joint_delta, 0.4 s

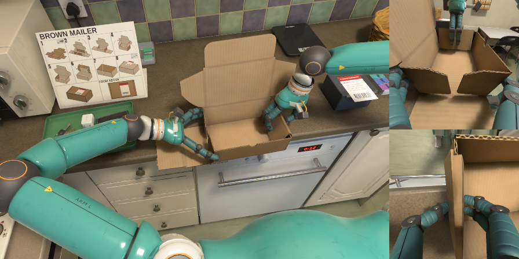R joints 151 68 -115 111 -52 63 146, 457 -108 983, -1 21 -98, -4 98 21, 21, tips 0 -15 142, 12 23 146, -12 23 146. L joints 138 90 -126 118 11 39 162, 449 104 999, 3 -94 -35, -100 -4 0, 126, tips 0 91 136, 12 -89 137, -12 -86 140. Torso joints 392. Base. Camera -15 183 1617, 62 -5 -79, -14 -99 -5

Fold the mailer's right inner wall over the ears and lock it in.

R502488495498494507509485t500521491i500477491m500479492 L501499500500500499501499t500498501i500503502m500501500 B500500500
